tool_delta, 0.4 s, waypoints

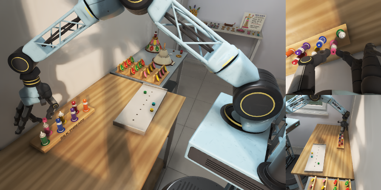R -408 588 613, 0 100 -2, -77 -1 -63, 15, tips 0 -21 176, 30 106 172, 0 18 177, -30 100 174. Camera 713, 4 58 81, 100 -6 0

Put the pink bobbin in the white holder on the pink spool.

R498504503499499500486t500504498i500506496m500494498r500500500
